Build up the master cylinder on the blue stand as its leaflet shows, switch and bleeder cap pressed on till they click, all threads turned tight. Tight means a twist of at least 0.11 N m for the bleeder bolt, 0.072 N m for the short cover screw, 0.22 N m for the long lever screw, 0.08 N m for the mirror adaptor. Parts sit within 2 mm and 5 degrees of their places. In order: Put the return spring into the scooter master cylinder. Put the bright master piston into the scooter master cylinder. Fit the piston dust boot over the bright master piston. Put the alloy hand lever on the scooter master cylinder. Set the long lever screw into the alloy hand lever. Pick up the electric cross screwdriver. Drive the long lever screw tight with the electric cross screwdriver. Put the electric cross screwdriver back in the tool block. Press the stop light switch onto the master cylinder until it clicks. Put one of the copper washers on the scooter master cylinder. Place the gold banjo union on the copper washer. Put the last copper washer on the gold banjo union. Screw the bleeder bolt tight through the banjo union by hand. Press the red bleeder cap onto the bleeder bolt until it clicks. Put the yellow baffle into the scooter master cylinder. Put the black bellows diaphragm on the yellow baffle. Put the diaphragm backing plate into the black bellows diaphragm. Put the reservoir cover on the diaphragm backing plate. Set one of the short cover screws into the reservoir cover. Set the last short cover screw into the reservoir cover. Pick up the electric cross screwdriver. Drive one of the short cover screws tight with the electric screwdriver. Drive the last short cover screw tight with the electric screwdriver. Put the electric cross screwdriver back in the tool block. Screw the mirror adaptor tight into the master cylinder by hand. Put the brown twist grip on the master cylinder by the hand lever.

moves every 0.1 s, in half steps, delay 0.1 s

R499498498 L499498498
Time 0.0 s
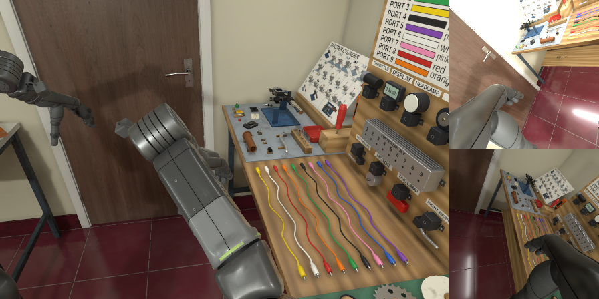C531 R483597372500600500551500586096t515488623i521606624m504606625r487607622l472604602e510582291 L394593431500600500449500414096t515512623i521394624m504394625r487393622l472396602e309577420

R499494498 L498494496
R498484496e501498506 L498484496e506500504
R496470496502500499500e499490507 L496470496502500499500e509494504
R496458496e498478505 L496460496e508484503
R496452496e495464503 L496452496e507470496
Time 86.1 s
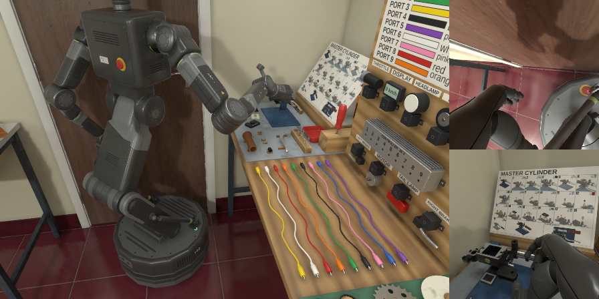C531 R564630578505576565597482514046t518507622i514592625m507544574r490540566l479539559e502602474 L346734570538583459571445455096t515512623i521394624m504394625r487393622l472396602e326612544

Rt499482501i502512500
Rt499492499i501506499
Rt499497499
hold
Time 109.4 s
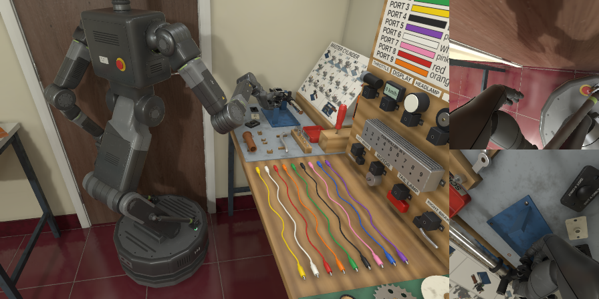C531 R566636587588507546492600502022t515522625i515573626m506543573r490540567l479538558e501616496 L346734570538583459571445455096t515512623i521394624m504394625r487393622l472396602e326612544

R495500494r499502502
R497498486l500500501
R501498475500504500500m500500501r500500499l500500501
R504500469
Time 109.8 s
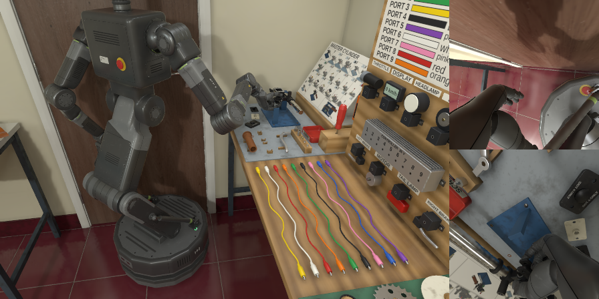C531 R565636584589507545491600502022t515521625i515573626m506544574r490542569l479539560e500615494 L346734570538583459571445455096t515512623i521394624m504394625r487393622l472396602e326612544

R504500469500510500500
R504500473500518500500r500499499
R501500484500520500500r500499499
Rr500499499
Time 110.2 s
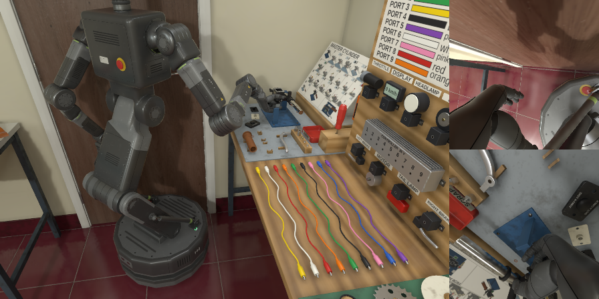C531 R566636578593507537492600503022t515521625i515573626m506543574r490541568l478539560e498616492 L346734570538583459571445455096t515512623i521394624m504394625r487393622l472396602e326612544

R500500500r500499499
hold
Rr500500499
R501498502
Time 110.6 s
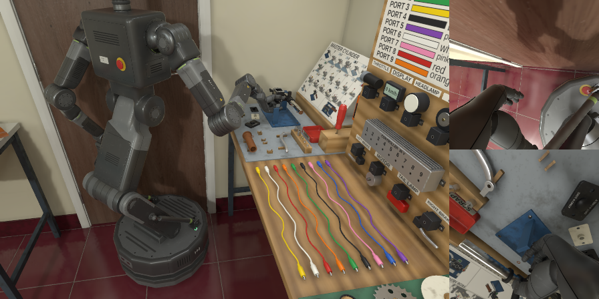C531 R566636578593507535492600503022t515521625i515573626m506543574r490540566l478539560e498616492 L346734570538583459571445455096t515512623i521394624m504394625r487393622l472396602e326612544

hold
R501492497511502513500t500506500i500494500e495500494
R498484487531506531500
R496476479553512552500t500506500i500494500
R497474472566520565500t500503499i500496499e487492462
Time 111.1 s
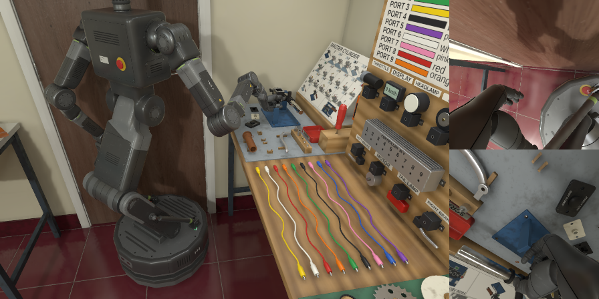C531 R566634575592518534474594522013t515527625i515567626m506543574r490540566l478539560e497615489 L346734570538583459571445455096t515512623i521394624m504394625r487393622l472396602e326612544

R497476472572526572500t501506498i501493498m500500497r500500497l501501498e476504474
R499482471574534572500t500501499i500498499m500500499r500500499l501500500e464516487
R498486474572542572500t500504499i500495499m500500499r500500499l500500499e458524501
R500490473566548570500m500500497r500501498l500500498e453532514
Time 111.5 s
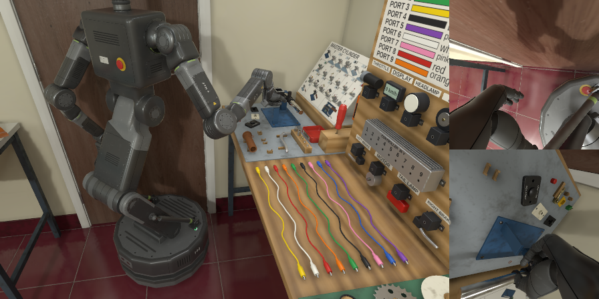C531 R565632569584546530447551568007t515531623i516562624m506543573r490540565l479539559e492617486 L346734570538583459571445455096t515512623i521394624m504394625r487393622l472396602e326612544

R498492474563554569500r500500497
R499496471561560568500m500500497r500500497l501500497
R499496471555566564500t500496501i499505501m500500502r500500502l500500502
R500498469547572564500m500501503l500500502e445536552
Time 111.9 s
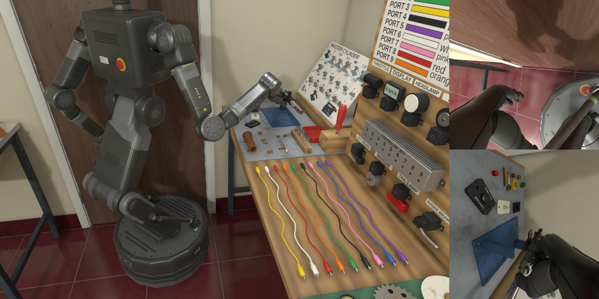C531 R564632563567571524469496595004t515533623i516560624m506543570r490540562l479539556e482624492 L346734570538583459571445455096t515512623i521394624m504394625r487393622l472396602e326612544

R500500469543578564500m500500502l500500503
R500502469538582559500t500499501m500500502r500500502
R500506464531586558500e458520550
R500508460526590556500m500500502e470512526
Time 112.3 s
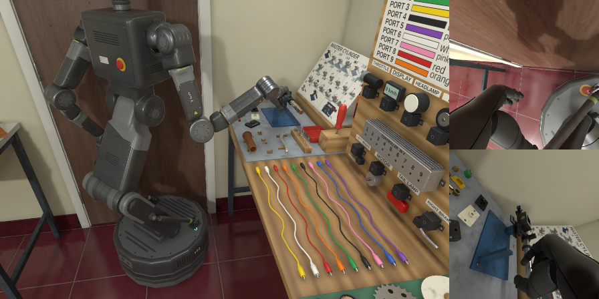C531 R564633556546587517522470593010t515529624i515564625m507544573r490541565l479539559e475628500 L346734570538583459571445455096t515512623i521394624m504394625r487393622l472396602e326612544

R499510453518592554500e486504503
R497516445512596550500e496500493
R496522433505594547500e500500496
R495534418500588540500e501498488
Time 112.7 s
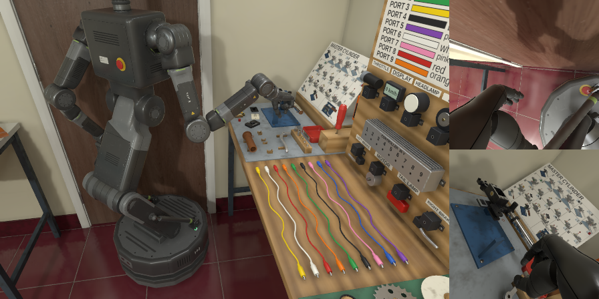C531 R562637544516598506585483550010t515529625i515564625m507544574r490540566l479539559e471630503 L346734570538583459571445455096t515512623i521394624m504394625r487393622l472396602e326612544

R494538416496570531500e496498491
R493540423495546521500e487500488
R493536441496526513500
R493530459496514506500e485500479
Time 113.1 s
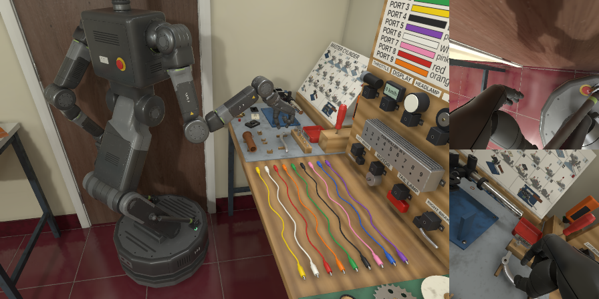C531 R560644528501600501599499516010t515529625i515564625m507544574r490540566l479539559e470630502 L346734570538583459571445455096t515512623i521394624m504394625r487393622l472396602e326612544

R497518477e492496475
R500508491498502501500e496496479
R500500500e498498492
hold
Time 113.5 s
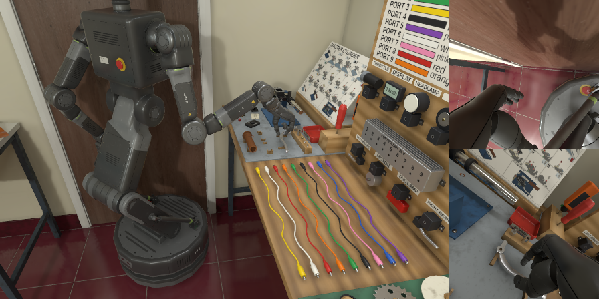C531 R560647525500600500599500513010t515529625i515564625m507544574r490540566l479539559e469629498 L346734570538583459571445455096t515512623i521394624m504394625r487393622l472396602e326612544

hold
R499514503
R499530503498502501500e487500488
R499534503e487496479
R501526502499502498500e490494476
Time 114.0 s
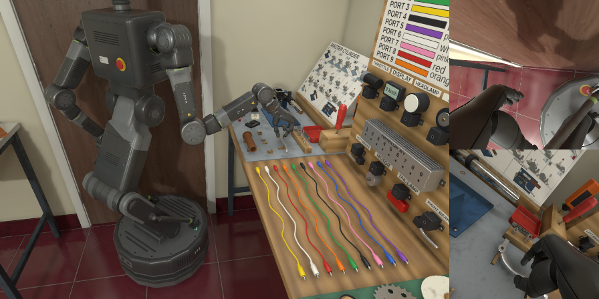C531 R560651525499600500599501512010t515529625i515564625m507544574r490540566l479539559e467629497 L346734570538583459571445455096t515512623i521394624m504394625r487393622l472396602e326612544

R501520502e492498484
R501516502e492500493
R499508503
hold
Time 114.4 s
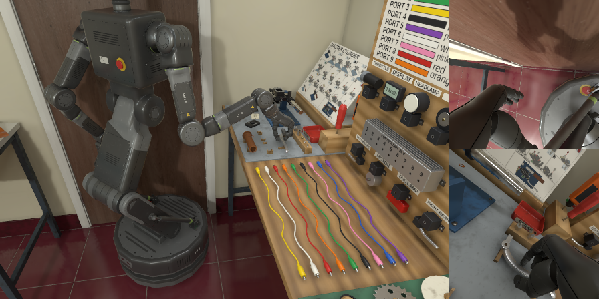C531 R560655525500600500599500512010t515529625i515564625m507544574r490540566l479539559e466629495 L346734570538583459571445455096t515512623i521394624m504394625r487393622l472396602e326612544

R499500503
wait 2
Rt500506500i500497501
hold
Rt500506500i501495500
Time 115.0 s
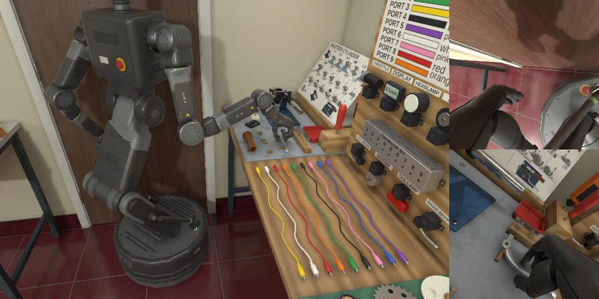C531 R560655525500600500599500512006t515532625i515563626m507544574r490540566l479539559e466629495 L346734570538583459571445455096t515512623i521394624m504394625r487393622l472396602e326612544

Rt500505500i501493500
Rt500505500i501494500
Rt500503499i500496499
Rt501509496i502491496m500500498r500500498l500500498
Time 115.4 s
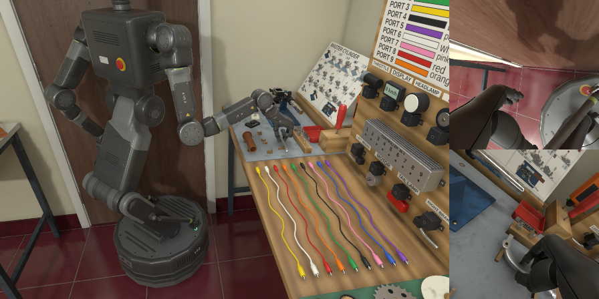C531 R560655525500600500599500512001t515536625i516559627m507544574r490540566l479539559e466629495 L346734570538583459571445455096t515512623i521394624m504394625r487393622l472396602e326612544

Rt501515494i502485494m500500497r500500497
Rt502516494i503485494m500500497l501500497
Rt501516494m500500497r500500497
Ri503485494m500500497r500500497l501501497
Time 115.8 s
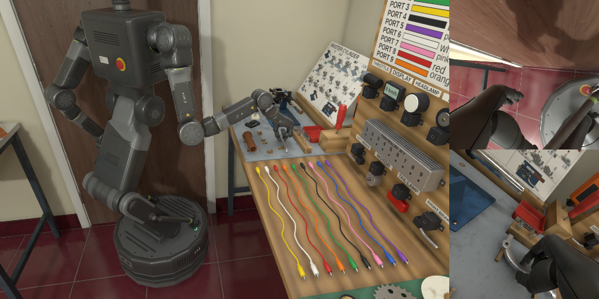C531 R560655525500600500599500512000t515537624i516558625m507544571r490540563l479539557e466629495 L346734570538583459571445455096t515512623i521394624m504394625r487393622l472396602e326612544

Rm500500497
Rm500500497r500500497l500500498
R501496502t502515495m500500497l500500498
R499486503m500500497r500501497l500500498
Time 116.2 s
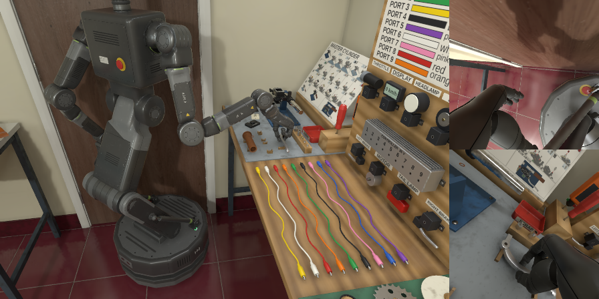C531 R560655525500600500599500512000t515537624i517559625m507544568r491540560l479540554e466629495 L346734570538583459571445455096t515512623i521394624m504394625r487393622l472396602e326612544

R498472505501500497500
R494456514501502488500m500500497l500501498
R488446526502502477500r499501499e476500487
R475436553504500467500e464494469
